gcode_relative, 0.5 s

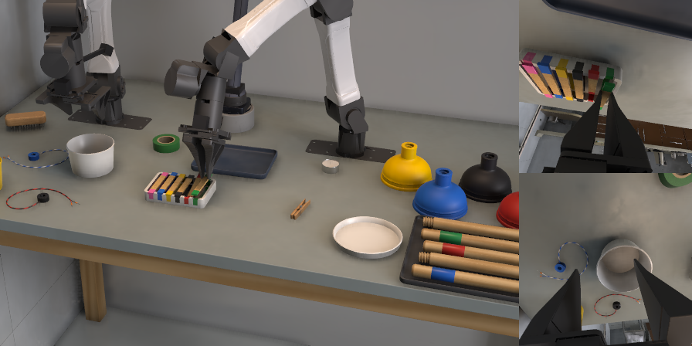R 267 -250 115, -5 -1 -100, 1 100 -1, 75. L 331 48 43, 49 1 -87, -2 100 0, 11. Camera 1811 597 890, -85 -25 -47, -28 96 0

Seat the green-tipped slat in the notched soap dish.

T2 G91 G1 X0.9 Y-1.1 Z-6.9 A-0.1 B-0.1 C0.1 S8.1
